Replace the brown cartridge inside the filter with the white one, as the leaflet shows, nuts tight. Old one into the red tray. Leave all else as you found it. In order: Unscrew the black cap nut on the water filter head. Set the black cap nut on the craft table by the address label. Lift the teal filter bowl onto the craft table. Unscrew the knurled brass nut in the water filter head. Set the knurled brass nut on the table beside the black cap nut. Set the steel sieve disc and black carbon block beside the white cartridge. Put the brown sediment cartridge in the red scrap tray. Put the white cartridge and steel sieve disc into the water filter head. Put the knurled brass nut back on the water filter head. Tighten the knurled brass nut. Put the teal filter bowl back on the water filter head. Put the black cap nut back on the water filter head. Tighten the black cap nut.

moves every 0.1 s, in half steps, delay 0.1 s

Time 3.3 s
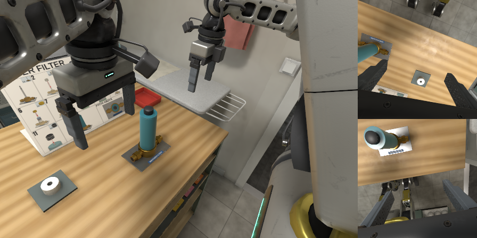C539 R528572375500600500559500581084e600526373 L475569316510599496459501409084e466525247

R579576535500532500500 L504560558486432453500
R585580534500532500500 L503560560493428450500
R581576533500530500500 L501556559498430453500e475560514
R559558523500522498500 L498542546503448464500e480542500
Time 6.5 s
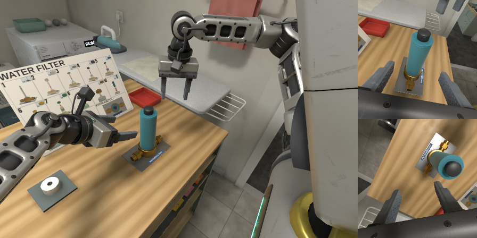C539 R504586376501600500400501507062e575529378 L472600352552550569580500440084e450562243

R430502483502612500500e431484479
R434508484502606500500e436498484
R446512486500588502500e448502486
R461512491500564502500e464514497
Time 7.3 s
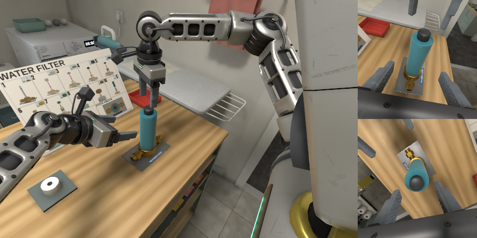C539 R487588372500600500444500583062e559529374 L472600352552550569580500440084e450562243

hold
R502512500500518500500
R502524500500536500500
R502532500500536500500
R502538498500528502500
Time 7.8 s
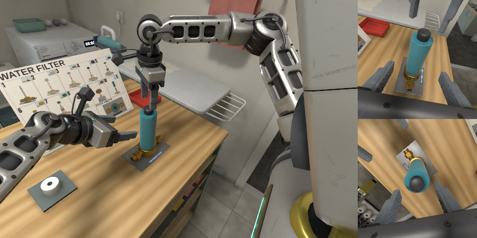C539 R487591372500600500458500591062e559529374 L472600352552550569580500440084e450562243

R502536498500516500500
R500528500500506500500
R498518500
R500510500500500500460
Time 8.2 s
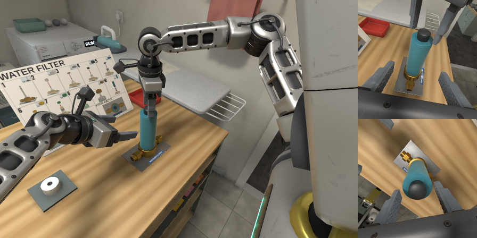C539 R488598372500600500468500595062e559530374 L472600352552550569580500440084e450562243

R500502500500500500460
R500500500500500500460
R500498500500500500490
R500498500500492500490
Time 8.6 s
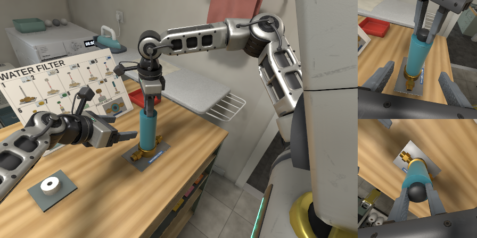C539 R488599372500600500468500595030e558530375 L472600352552550569580500440084e450562243

R500498500500450500490e504514509
R500498500500406500500
R500498500500384500500
R500498500500380502500e504520513
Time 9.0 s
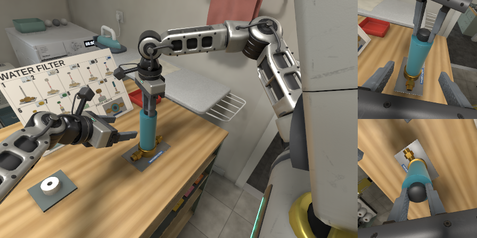C539 R488599372500600500429500570030e559533376 L472600352552550569580500440084e450562243

R500498500500380502500
R500498502500382502500e502522513
R500498502500382502500
R500498502500380502500e503516509
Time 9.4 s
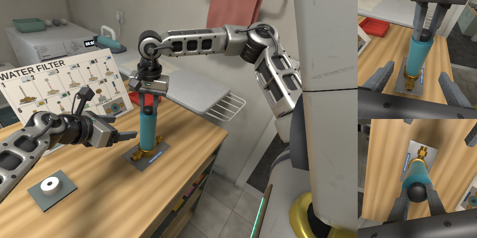C539 R488599372500600500401500489030e559537379 L472600352552550569580500440084e450562243

R500498502500380502500
R498498500500382502500
R498498502500382502500
R498498502500380502500
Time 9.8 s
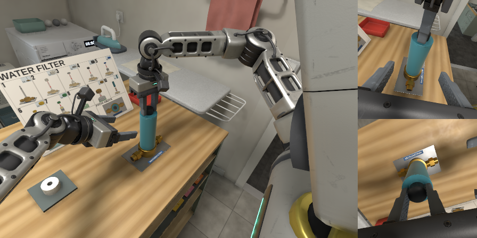C539 R488599372500600500446500416030e559539380 L472600352552550569580500440084e450562243

R498498500500380502500e502494498
R498498500500380500500
R498498500500380500500
R498498500500380500500
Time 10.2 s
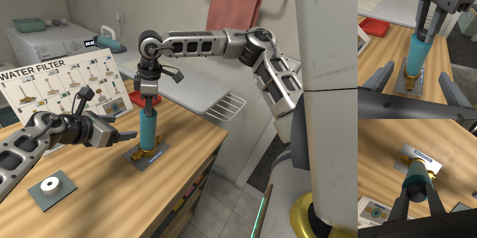C539 R488599372500600500532500405030e559539380 L472600352552550569580500440084e450562243

R498498500500382500500e502500500
R498498500500382500500
R498498500500380500500e500496498
R500498500500380500500
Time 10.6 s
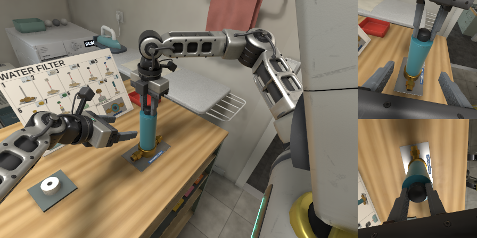C539 R488599372500600500589500455030e559540380 L472600352552550569580500440084e450562243

R500498500500380500500
R500498500500380500500e498496498
R500498500500380500500
R500498500500380500500
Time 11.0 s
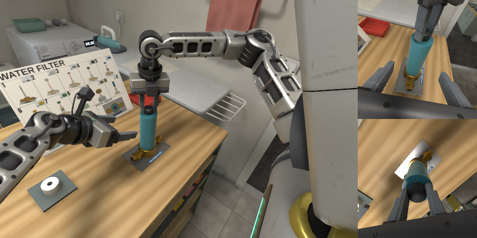C539 R488599372500600500586500551030e559539380 L472600352552550569580500440084e450562243

R500498500500380500500
R500498500500390500500e499514506
R500498500500430500500
hold
